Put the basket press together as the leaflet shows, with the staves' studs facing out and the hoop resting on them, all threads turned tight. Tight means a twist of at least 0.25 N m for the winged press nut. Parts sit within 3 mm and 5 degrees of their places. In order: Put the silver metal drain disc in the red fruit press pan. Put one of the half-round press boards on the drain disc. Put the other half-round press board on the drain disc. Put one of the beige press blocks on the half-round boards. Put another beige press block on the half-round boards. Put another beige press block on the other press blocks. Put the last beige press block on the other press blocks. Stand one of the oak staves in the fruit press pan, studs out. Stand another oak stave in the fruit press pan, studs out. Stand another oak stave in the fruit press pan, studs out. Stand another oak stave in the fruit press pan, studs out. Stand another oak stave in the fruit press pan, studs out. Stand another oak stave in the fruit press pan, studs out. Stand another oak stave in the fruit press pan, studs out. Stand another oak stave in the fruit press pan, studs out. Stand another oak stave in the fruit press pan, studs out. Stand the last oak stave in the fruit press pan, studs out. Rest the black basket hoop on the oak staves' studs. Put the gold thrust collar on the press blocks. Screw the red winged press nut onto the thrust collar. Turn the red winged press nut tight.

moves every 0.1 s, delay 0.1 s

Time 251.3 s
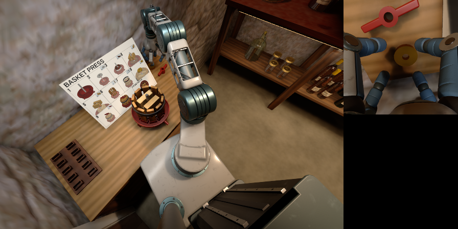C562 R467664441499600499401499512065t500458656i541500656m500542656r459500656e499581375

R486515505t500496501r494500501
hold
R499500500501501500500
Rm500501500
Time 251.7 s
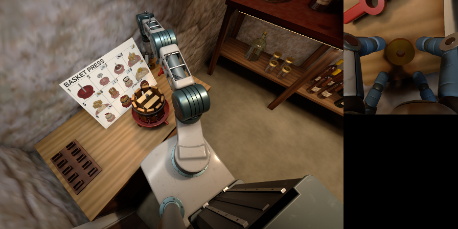C562 R462669443500600499401500516073t500454657i546500658m500545658r454500657e491591378

hold
hold
R500509500
R499518500
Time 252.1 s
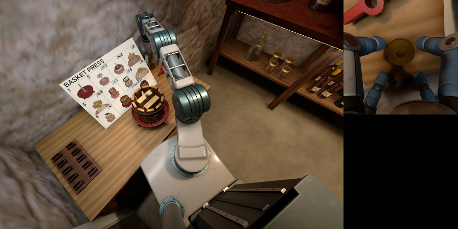C562 R462669443500600500401500517073t500454657i546500658m500546658r454500657e491590378

R499522500
R499518501
R500511500
hold
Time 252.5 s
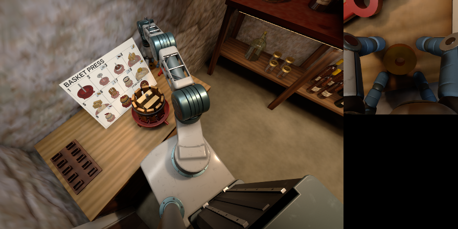C562 R462677443500600500401500517073t500454657i546500658m500546657r454500657e490594379

hold
Rt500512500i488500500m500488500r511500500
hold
Rt500505499i492500499m500492499r507500499
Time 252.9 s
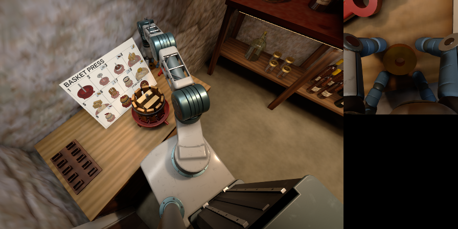C562 R462677443500600500401500517063t500460658i542500658m500541658r459500657e490595379

Rt500514495i477500492m500478492r522500492
R500502500t500521491i469500485m500468485r532500485
Rt500524490i467500483m500464482r535500483
Rt500524489i466500482m500464481r536500481
R501500500500500500500i466500482m500463481r536500481
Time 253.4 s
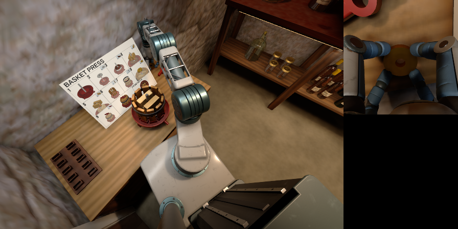C562 R462678443500600500401500517051t500465656i533500656m500535656r465500656e490595379

hold
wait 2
R500498500
R502491498
R506479496500499500500
